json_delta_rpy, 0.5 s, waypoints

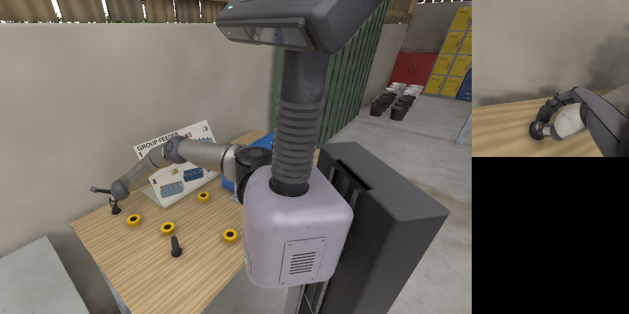R 598 -518 54, 51 -4 -86, -8 -100 0, 18, tips 12 21 104, 20 52 106, 6 52 105, -8 34 53. Base. Camera 191 304 713, -13 -85 -50, -99 15 0

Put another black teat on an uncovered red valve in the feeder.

{"arm": {"position": {"x": -47.4, "y": 5.1, "z": 159.6}, "rotation": {"roll": 0.0, "pitch": 0.0, "yaw": -7.7}, "grip": 0.04, "thumb": {"thumb_x": 0.3, "thumb_y": 4.8, "thumb_z": -0.7}, "index": {"index_x": -0.4, "index_y": -2.6, "index_z": -0.7}, "middle": {"middle_x": -0.1, "middle_y": -1.6, "middle_z": -0.7}, "ring": {"ring_x": 0.0, "ring_y": 0.0, "ring_z": -0.1}}}
